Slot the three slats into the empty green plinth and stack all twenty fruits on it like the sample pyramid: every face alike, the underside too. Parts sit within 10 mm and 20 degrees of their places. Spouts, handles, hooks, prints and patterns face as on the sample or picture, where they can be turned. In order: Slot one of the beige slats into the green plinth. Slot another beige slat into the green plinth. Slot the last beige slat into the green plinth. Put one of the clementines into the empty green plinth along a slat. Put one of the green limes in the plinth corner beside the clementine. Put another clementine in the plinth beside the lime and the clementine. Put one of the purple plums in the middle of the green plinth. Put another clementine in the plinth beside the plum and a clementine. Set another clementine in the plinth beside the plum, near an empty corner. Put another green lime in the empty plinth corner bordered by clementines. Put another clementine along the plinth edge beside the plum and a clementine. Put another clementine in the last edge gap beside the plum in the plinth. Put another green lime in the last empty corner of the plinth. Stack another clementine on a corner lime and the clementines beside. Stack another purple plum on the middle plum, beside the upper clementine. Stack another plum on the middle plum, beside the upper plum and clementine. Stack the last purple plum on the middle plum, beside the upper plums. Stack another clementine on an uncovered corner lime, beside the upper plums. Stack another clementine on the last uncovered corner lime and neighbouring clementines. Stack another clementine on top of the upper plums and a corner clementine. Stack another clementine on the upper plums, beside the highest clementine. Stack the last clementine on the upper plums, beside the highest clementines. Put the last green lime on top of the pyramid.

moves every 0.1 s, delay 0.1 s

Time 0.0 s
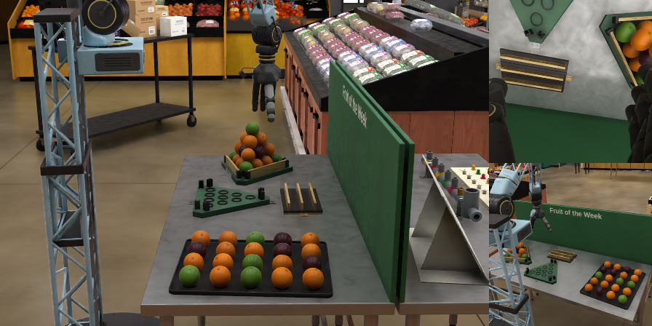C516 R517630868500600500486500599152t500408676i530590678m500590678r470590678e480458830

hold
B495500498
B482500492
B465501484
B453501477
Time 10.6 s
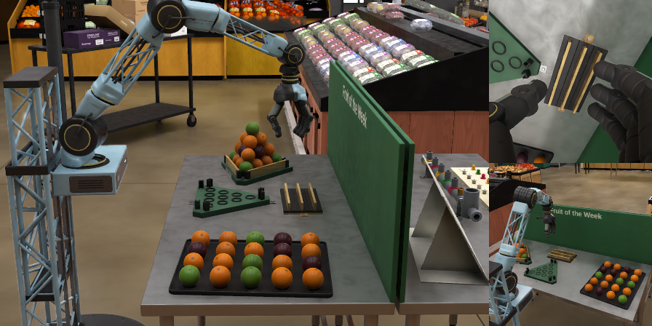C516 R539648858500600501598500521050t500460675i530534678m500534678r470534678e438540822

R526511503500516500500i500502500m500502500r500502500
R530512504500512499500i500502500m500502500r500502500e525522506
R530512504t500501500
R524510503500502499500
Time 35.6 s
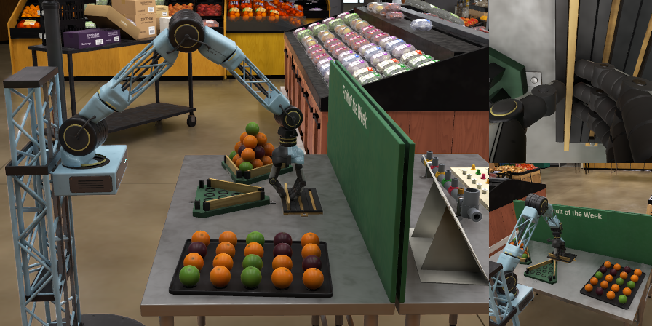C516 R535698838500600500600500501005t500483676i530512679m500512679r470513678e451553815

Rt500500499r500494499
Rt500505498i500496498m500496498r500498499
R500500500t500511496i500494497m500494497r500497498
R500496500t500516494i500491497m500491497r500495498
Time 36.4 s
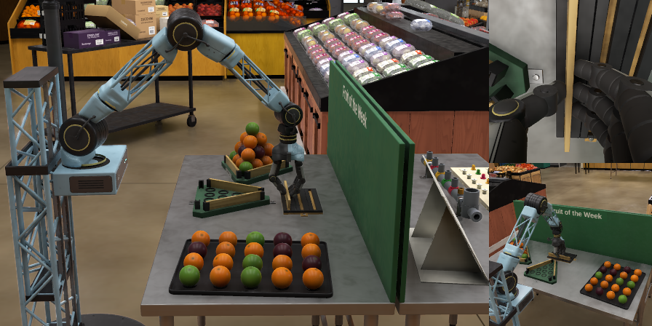C516 R535694838500600500600500501003t500485676i530510679m500511679r470511678e449551815

R479464500
R462474499501500500500
R449485499501500499500
R441495499501500499500
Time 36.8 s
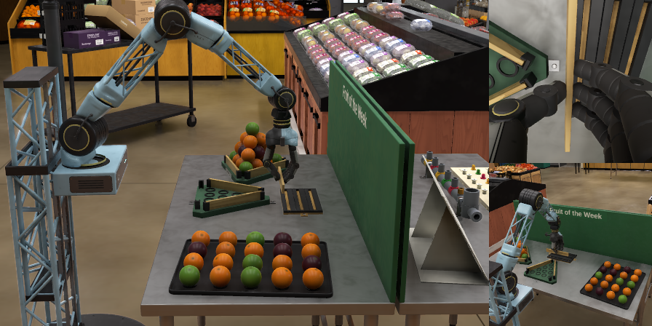C516 R524681838500600501600500501003t500485676i530510679m500511679r470511678e434538815

R439497500501500499500e459474497
R439500499502500500500
R439500499502500500500
R439500499502500499500
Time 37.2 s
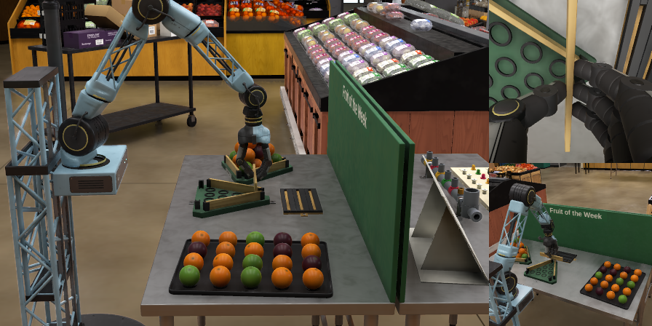C516 R500680838503600502600497501003t500485676i530510679m500511679r470511678e417527815

R439499500
R440499499502500499500
R443500500
R449501499501500500500
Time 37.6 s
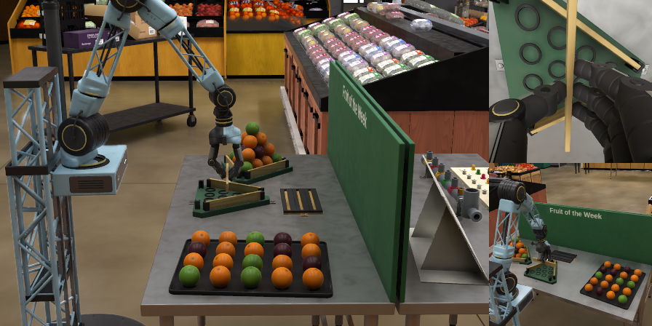C516 R476680839506600505600494501003t500485676i530510679m500511679r470511678e399520817

R457502499
R467504500
R475506500
R485508500
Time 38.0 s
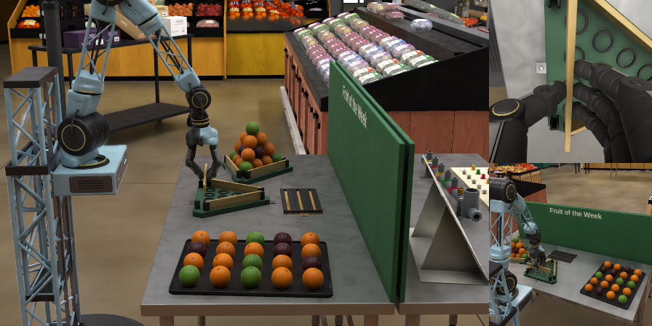C516 R460680839506600505600494501003t500485676i530510679m500511679r470511678e390517820

R493507500501500500500
R497504500
hold
R500500500
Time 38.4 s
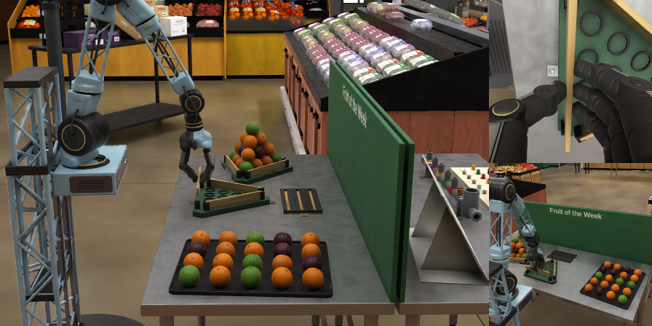C516 R456683839506600506600494501003t500485676i530510679m500511679r470511678e390517820

hold
hold
R500501500500501499500
R500502499500502499500
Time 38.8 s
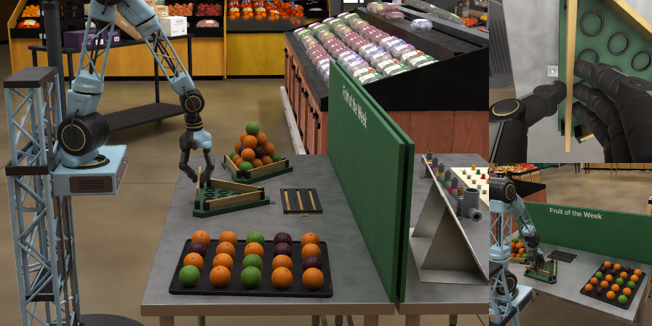C516 R456683839506600506600494501003t500485676i530510679m500511679r470511678e390517820

R500504499500502499500
R500504500
R500506500
R500507500
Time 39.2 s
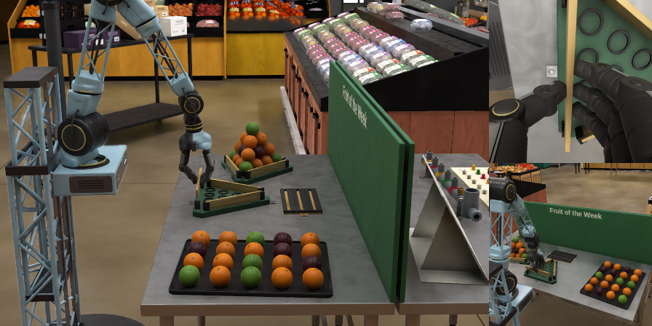C516 R456685839507600506600493498003t500485676i530510679m500511679r470511678e392518820

R500506500
R501503500
R500502499t500514494m500490496
R499502498
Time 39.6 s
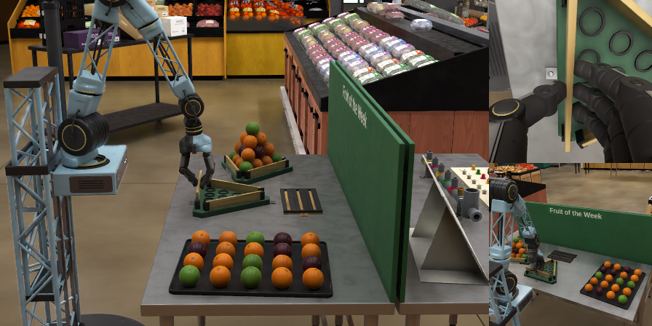C516 R456687839507600506600493499003t500485676i530510679m500511679r470511678e394518819

R499503497
R500502497
R501503498498500500500
R501504500497500500500
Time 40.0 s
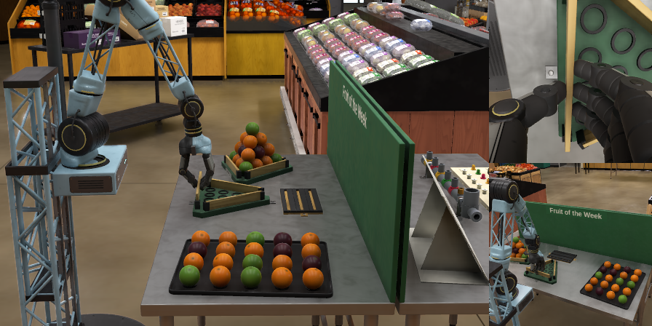C516 R456688838507600506600493498003t500485676i530510679m500510679r470511678e395519819

R500504501497500500500
R500504500498500500500
R499503500498500500500
R499503500498500500500
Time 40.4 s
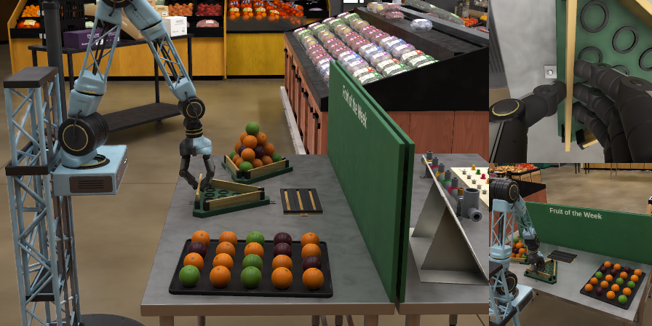C516 R456689838507600502600493499003t500485676i530510679m500510679r470511678e397519821

R499502500
R500502500499500500500
hold
hold
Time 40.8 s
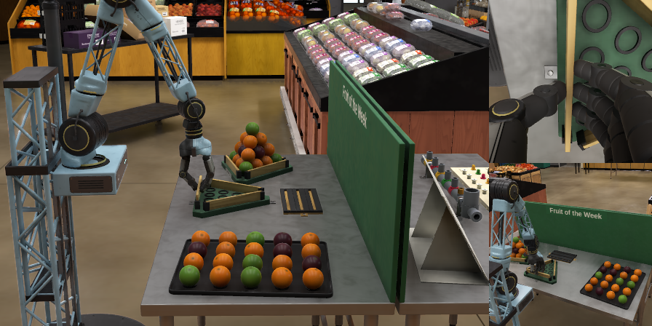C516 R456690838507600500600493499003t500485676i530510679m500510679r470511678e398519822

hold
R500505500
R500509501
R500511501
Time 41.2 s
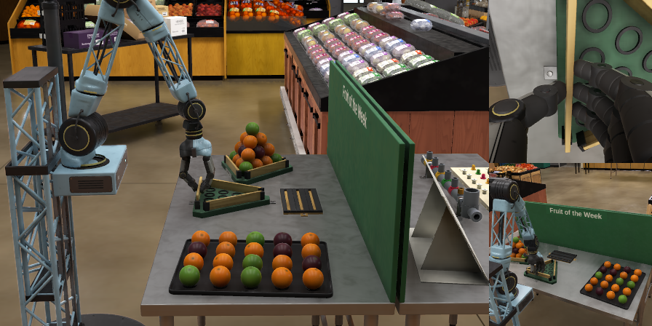C516 R456692838507600500600493499003t500485676i530510679m500510679r470511678e400520822

R500509500
R500506500
R500504500
hold
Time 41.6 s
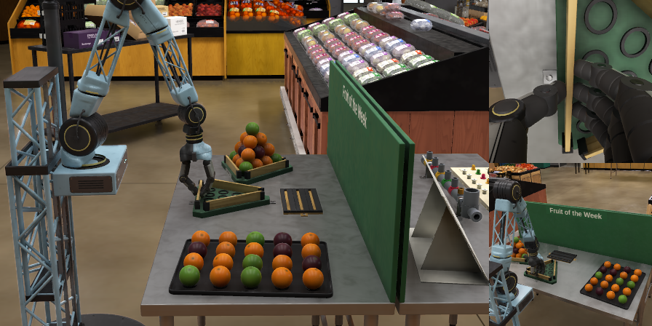C516 R456695838507600500600493499002t500485676i530510678m500510679r470511678e403521823

hold
Rt500509497i500497499m500494498r500498499
Rt500492504i500528507m500515505r500515505
Rt500459509i500574502m500536507r500561505
Rt500430503i500598486m500566503r500603484
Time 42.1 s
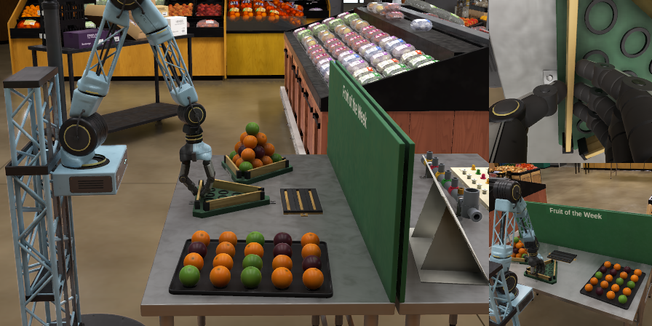C516 R456695838507600500600493499024t500476680i530537686m500523683r470529684e404521823

Rt500435498i500587472m500564496r500588479
Rt500456493m500544493r500557474
Rt500478493m500523493
Rt500489496i500508494r500511491
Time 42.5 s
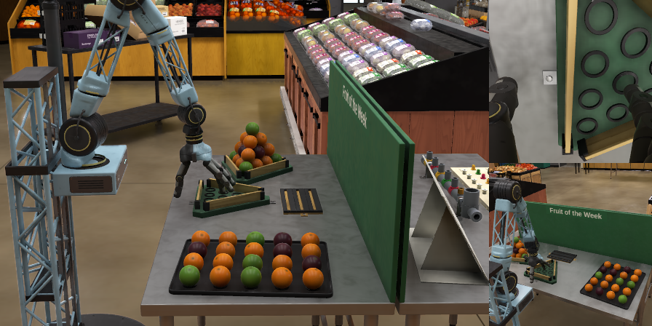C516 R456695839507600500600493499149t500414679i530622660m500586680r470619661e404521823

Rt500492496
R500498500t500500498m500498499
R500493500t500505499m500493500
R499487496t500509500m500490500
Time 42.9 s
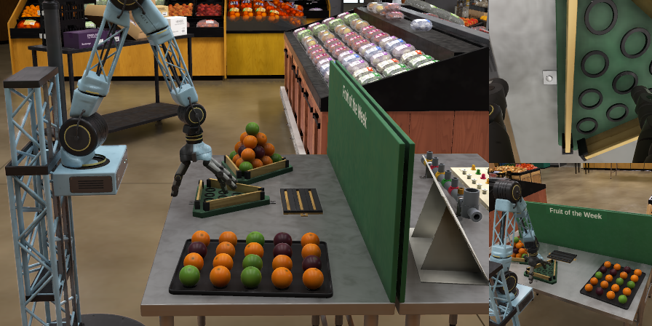C516 R456694839507600500600493499152t500411676i530625657m500586678r470624657e403521823

R499480491t500510500m500490500
R501479481500499500500t500510500m500490500
R503483471500498500500t500508500m500490500
R504490463500496500500t500507500m500489500
